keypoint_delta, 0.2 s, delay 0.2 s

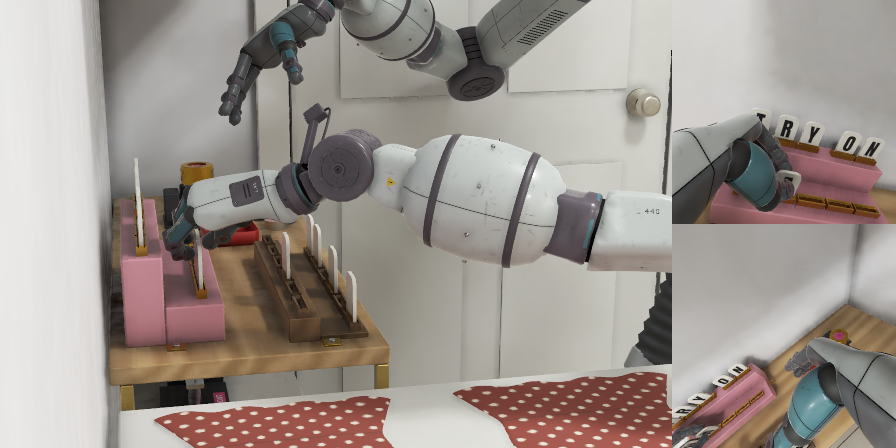R -119 221 1691, -10 65 -75, -77 43 47, 119, tips 21 -14 152, 30 130 154, 6 130 155. L -185 372 1373, -41 66 63, 88 10 46, 11, tips 21 -41 153, 30 -70 154, 5 -74 155. Base. Camera 482, 0 25 97, 100 1 0

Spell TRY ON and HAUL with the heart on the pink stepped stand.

R500500500t500500500i500500500 L500490498506500504494499498t501502500i500494500m500497499
